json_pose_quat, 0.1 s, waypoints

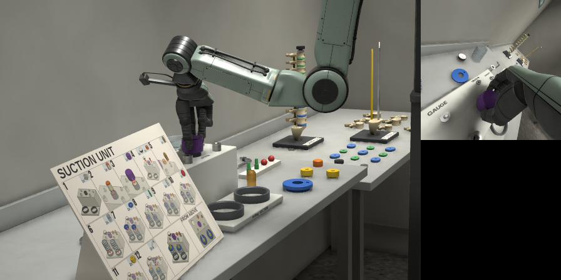R 490 -54 182, -1 0 -100, 11 -99 0, 45, tips 20 24 149, 31 89 150, 7 87 150, -13 51 67. Base. Camera -186 1564 568, 35 -91 -22, -93 -35 -4
{"arm": {"position": [0.490, -0.054, 0.182], "rotation": [0.001, -0.998, -0.056, 0.006], "gripper": 0.045, "thumb": [0.020, 0.024, 0.149], "index": [0.031, 0.089, 0.150], "middle": [0.007, 0.087, 0.150], "ring": [-0.013, 0.051, 0.067]}, "base": [0.000, 0.000, 0.000]}

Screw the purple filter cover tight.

{"arm": {"position": [0.491, -0.053, 0.182], "rotation": [0.001, -0.995, -0.096, 0.006], "gripper": 0.044, "thumb": [0.020, 0.023, 0.149], "index": [0.031, 0.090, 0.150], "middle": [0.007, 0.088, 0.150], "ring": [-0.013, 0.051, 0.068]}}
